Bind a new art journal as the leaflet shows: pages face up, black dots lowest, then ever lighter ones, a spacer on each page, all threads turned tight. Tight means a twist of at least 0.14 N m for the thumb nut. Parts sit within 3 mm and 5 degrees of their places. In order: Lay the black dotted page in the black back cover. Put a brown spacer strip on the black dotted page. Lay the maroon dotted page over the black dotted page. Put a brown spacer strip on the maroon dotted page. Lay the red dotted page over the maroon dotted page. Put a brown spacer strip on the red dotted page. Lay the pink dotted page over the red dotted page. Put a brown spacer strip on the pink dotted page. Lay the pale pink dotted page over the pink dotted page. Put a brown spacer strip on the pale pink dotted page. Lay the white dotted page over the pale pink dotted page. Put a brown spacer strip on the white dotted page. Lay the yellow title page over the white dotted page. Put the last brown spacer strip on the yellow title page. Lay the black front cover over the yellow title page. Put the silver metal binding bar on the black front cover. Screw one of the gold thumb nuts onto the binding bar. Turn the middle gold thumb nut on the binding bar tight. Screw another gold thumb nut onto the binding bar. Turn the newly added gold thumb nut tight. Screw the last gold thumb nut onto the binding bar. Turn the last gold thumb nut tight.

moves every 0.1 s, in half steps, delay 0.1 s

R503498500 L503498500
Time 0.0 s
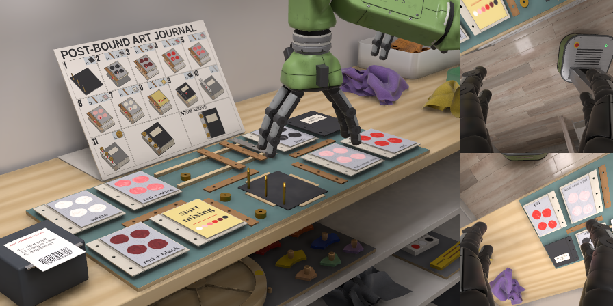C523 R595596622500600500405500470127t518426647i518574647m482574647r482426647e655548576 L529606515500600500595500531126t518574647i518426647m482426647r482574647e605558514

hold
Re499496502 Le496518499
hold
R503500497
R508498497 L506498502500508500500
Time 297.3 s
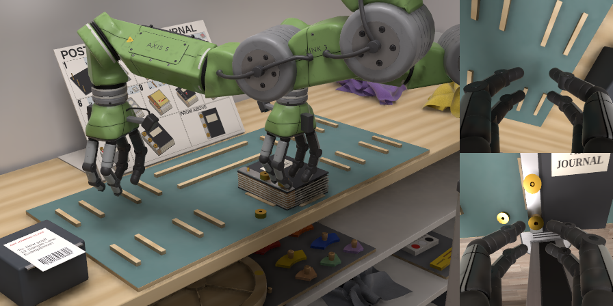C523 R525638552500600500573500568027t518479647i518521646m482521647r482479646e602580548 L447631533500600500451500413032t518524647i518476646m482476647r482524646e514568495

R507500516500388500500
R506500518500388500500
R501504517502388501500
R498510514502396501500
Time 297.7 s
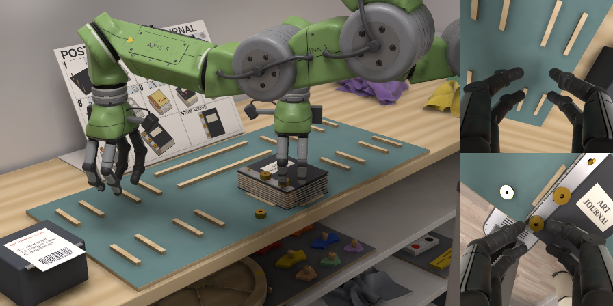C523 R527638555500600500502500600027t518479647i518521646m482521647r482479646e603577548 L447631533500600500451500413032t518524647i518476646m482476647r482524646e514568495

R498508509500434500500
R500502503500474500500
R503498500
hold
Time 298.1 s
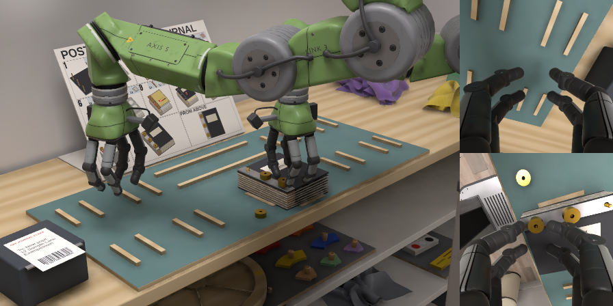C523 R526640557500600500454500589027t518479647i518521646m482521647r482479646e603576548 L447631533500600500451500413032t518524647i518476646m482476647r482524646e514568495

Rt500504500i500498500m500497500r500502500
R503500500t500506500i500495500m500495500r500505500
R503502500t500506500m500495500
R501504498t500504500i500495500m500495500r500505500
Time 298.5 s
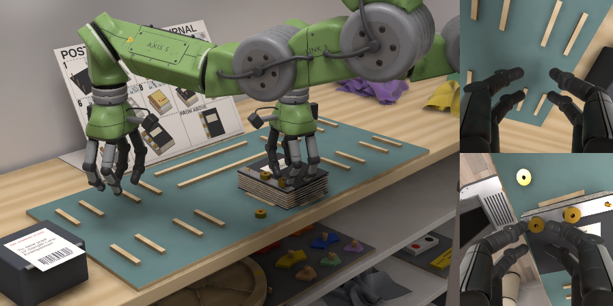C523 R526640557500600500454500589021t518483647i518519646m482518647r482481646e603576548 L447631533500600500451500413032t518524647i518476646m482476647r482524646e514568495

R503502497500506500500t500502499i500498499m500498499r500501499
R505502494500544500500t500506498i500494498m500494498r500505498e503492500 Le500502500
R506502487500584500500t500509496i500488496m500490496r500509496
R504502483500606500500r500509496
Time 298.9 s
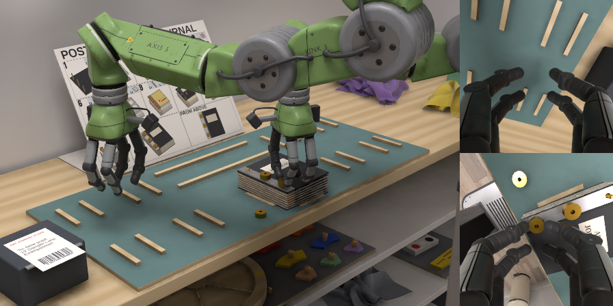C523 R527640556500600500473500596018t518484647i518518646m482513645r482486645e603576548 L447631533500600500451500413032t518524647i518476646m482476647r482524646e514568495

R502502483500612500500t500509496i500487495m500492497r500508497
R499500483500614500500m500496498r500504499
R496500483500614500500
R493502486500612500500m500498499
